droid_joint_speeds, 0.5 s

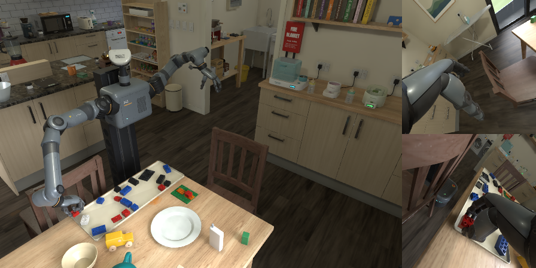R joints 48 96 -89 65 153 -80 -132, 335 -604 46, 0 1 -100, -1 100 1, 25, tips 16 25 123, 25 67 125, 6 67 124, -13 40 61. L joints 97 125 -70 115 -81 78 -151, 432 378 432, 1 0 -100, -97 -26 -1, 96, tips 17 13 122, 29 -106 123, 6 -107 125, -18 -107 121. Torso joints 608. Base. Camera 1450 -943 1106, -54 66 -52, 77 64 0

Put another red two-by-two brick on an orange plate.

[0.02, 0.05, 0.02, 0.04, -0.02, -0.02, 0.03, 0.89, 0.000, 0.000, 0.000, 0.000, 0.000, 0.000, 0.000, 0.000, 0.000, 0.000, 0.002, -0.004, 0.00, 0.00, 0.00, 0.00, 0.00, 0.00, 0.00, 0.00, 0.000, 0.000, 0.000, 0.000, 0.000, 0.000, 0.000, 0.000, 0.000, 0.000, 0.000, 0.000, 0.000, 0.000, 0.000, 0.000]
